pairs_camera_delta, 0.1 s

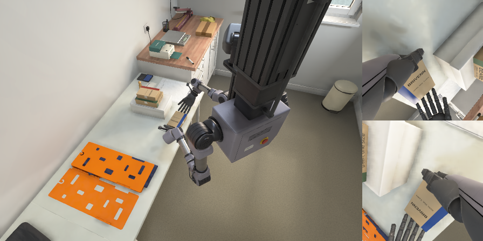R -3 -101 1571, -59 67 -45, -20 42 89, 30, tips 55 104 74, 30 143 97, 5 154 101, -20 145 97, -44 122 85. L -61 -9 1493, 26 -82 51, 22 -46 -86, 28, tips 56 -104 75, 30 -139 102, 5 -154 102, -20 -145 97, -44 -120 89. Base. Camera 1259, -4 -64 -76

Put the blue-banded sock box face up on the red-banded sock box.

R: position x=-4 y=+6 z=-2 rotation rx=+0.0 ry=+0.1 rz=+0.0 grip=-1 index index_x=+0 index_y=+0 index_z=+0 middle middle_x=+0 middle_y=-1 middle_z=+1 ring ring_x=+0 ring_y=-1 ring_z=+1 little little_x=+0 little_y=+1 little_z=+0 | L: position x=+4 y=-4 z=+5 rotation rx=-0.1 ry=+0.1 rz=-0.1 grip=-1 thumb thumb_x=-1 thumb_y=+0 thumb_z=+0 index index_x=+0 index_y=-3 index_z=-4 middle middle_x=+0 middle_y=+0 middle_z=+1 ring ring_x=+0 ring_y=+0 ring_z=+1 little little_x=+0 little_y=-2 little_z=-3 | base forward=+0 left=+0 turn_left=+0.0
